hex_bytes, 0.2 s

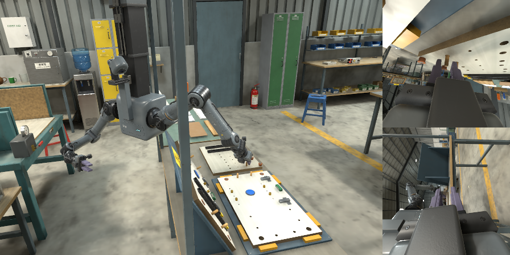R -650 776 1338, 80 0 -60, -12 98 -16, 24. L 307 776 1347, 35 77 54, -83 0 56, 25. Base. Camera 821, -1 37 93, 100 4 0

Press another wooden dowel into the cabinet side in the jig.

800800800800800800BFE83180283D800800800BBD800800800
